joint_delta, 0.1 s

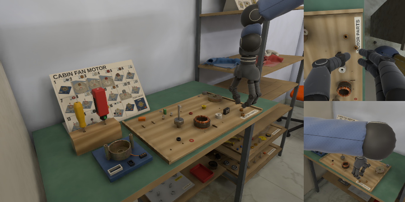R joints 95 67 -122 109 -64 -7 -43, 616 -498 85, -1 1 -100, -99 11 1, 21, tips 0 -23 176, 15 21 178, -15 21 178. Torso joints 894. Base. Camera 193 267 445, 78 -50 -39, -56 -82 -7

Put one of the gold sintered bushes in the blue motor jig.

R497503492496513495424499t500501500i500500500m500500500 B500500500
